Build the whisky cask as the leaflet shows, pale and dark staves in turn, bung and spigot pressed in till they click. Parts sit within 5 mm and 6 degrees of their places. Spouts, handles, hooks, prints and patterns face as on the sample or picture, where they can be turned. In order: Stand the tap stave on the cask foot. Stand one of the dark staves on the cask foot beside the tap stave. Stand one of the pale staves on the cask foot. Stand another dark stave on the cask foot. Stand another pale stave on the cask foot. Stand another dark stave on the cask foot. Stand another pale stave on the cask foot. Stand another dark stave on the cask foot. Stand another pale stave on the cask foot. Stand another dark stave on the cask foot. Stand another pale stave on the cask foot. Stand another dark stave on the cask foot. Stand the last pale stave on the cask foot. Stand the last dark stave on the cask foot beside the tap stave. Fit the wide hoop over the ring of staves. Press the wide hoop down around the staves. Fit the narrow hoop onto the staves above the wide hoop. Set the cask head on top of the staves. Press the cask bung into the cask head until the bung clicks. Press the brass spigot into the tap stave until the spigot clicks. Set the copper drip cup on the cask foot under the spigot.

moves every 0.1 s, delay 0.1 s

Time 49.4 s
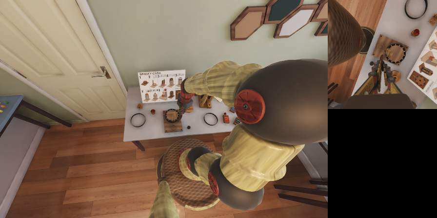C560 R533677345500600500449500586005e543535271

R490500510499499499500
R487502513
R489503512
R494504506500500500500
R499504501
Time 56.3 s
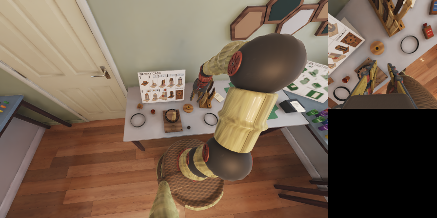C560 R563676374499600499577500437034e550540295

R521499513501549499500
R521498513500549500500
R521499513500549500500
R521499513501549499500
R521498513501549499500
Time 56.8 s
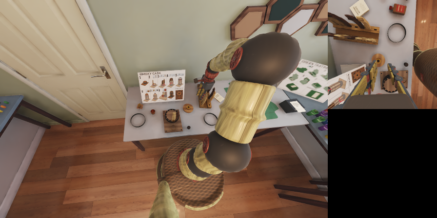C560 R574676381499600499500499400034e555542302

R521498513501549499500
R521500513500549499500
R520503513500548500500
R519507513501545500500
R518510511501541499500
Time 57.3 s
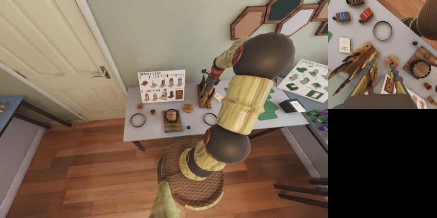C560 R585677389500600499423499436034e560546309

R514512508501535499500
R511512507501530499500
R510511506500526499500
R509509505500522499500
R506505503501515500500
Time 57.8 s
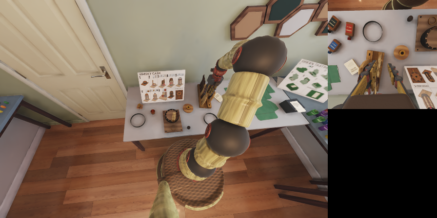C560 R593684394500600499400500493034e564551316

R503503500501508500500
hold
R499498499500501499500
hold
hold
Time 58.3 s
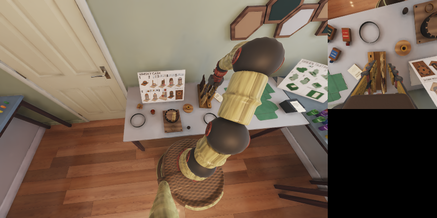C560 R594686395500600500400500508034e565553317

hold
hold
hold
R498498498
hold
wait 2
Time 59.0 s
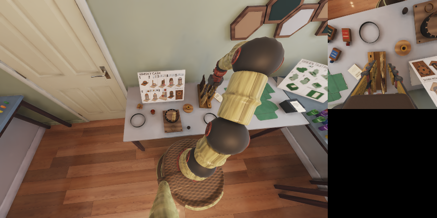C560 R594686395501600500400501508034e565552317

R500507498500500501466
R500515498500501501500
R500516498
R499508499501501500500
R498503498
